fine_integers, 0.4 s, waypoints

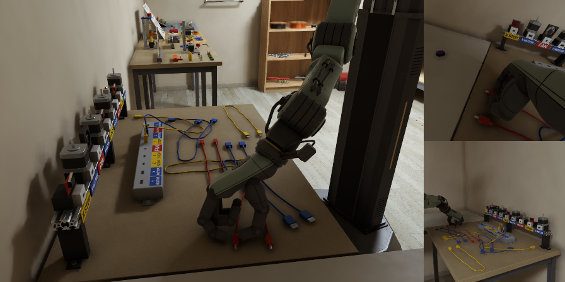R 753 465 3, 16 32 -93, 89 -45 0, 7, tips 22 38 129, 24 75 130, 8 52 89, -13 49 80. Base. Camera 979 885 434, -37 -82 -43, -91 41 -1
75291,46497,312,-24798,-15280,-4545,657,2198,3787,12879,2367,7465,13038,836,5241,8893,-1335,4858,7997,0,0,0

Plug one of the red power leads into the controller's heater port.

74889,46175,-179,-24796,-15280,-4562,49,2199,4195,12879,2367,6965,13038,834,5246,8908,-1335,4817,7933,0,0,0
